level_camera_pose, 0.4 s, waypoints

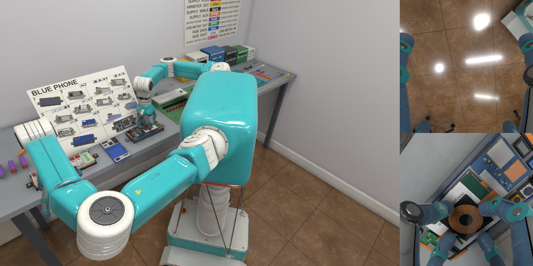R -222 686 924, -1 100 0, -66 -1 75, 40, tips 0 -27 123, 26 0 123, 0 26 123, -26 0 123. L -361 574 425, 0 100 0, 19 0 98, 126, tips 0 73 123, 73 0 123, 0 -73 123, -73 0 123. Base. Camera 729, 3 62 79, 100 -6 0
R445671481499600500434499575040t500500500i500500500m500500500r500500500 L410643356500600500519500598126t500500500i500500500m500500500r500500500 B500500500

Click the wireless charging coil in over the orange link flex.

R445670481499600500434499575043t500499500i502500500m500502500r498500500
